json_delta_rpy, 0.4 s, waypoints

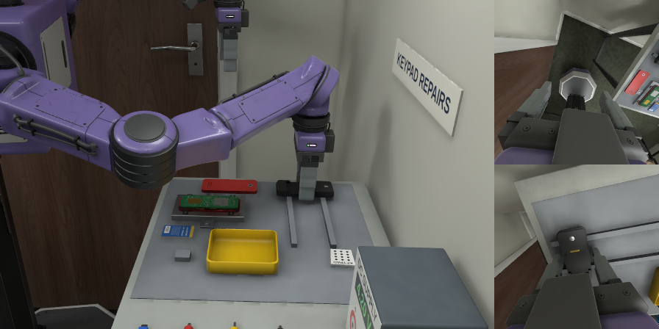R 610 -210 23, 0 0 -100, -16 -99 0, 58. L 488 94 195, 0 0 -100, 0 -100 0, 94. Camera 373 -1024 481, 13 89 -44, 99 -14 2

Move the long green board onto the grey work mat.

{"right": {"position": {"x": -0.7, "y": -1.0, "z": 10.6}}}
